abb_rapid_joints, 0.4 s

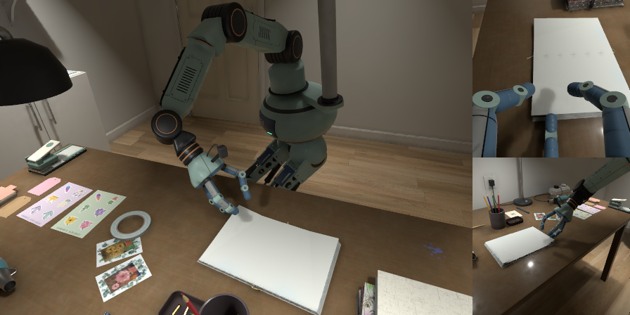R joints -34 56 66 50 63 -1, 379 515 53, -44 61 -66, 89 24 -38, 50, tips 0 -33 146, 29 17 147, -29 17 147. Torso joints 193. Camera 559 1021 517, -29 -80 -52, -93 37 -5
MoveAbsJ [-34.3,55.6,66.4,49.8,62.8,-1.2], vmax, fine, tool0;
g_MoveTo 50.4;
Set_thumb [0.0,-33.1,146.3];
Set_index [28.7,16.6,146.7];
Set_middle [-28.9,16.5,146.6];
Set_torso [192.8];

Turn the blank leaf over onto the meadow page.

MoveAbsJ [-36.8,52.7,67.6,45.1,59.7,3.5], vmax, fine, tool0;
Set_thumb [0.0,-33.4,147.2];
Set_index [28.6,16.0,146.8];
Set_middle [-28.4,16.6,146.6];
